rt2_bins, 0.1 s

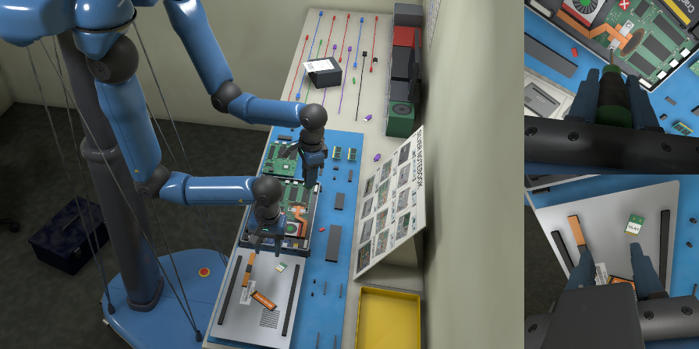R 434 -248 111, 0 0 -100, 100 -1 0, 44. L 512 -4 168, -1 0 -100, -44 90 0, 30. Base. Camera 618 -1194 1259, -15 73 -67, 98 19 -1

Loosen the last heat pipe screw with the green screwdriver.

0 128 128 128 128 128 128 137 128 128 128 128 127 174 201 128 128 128
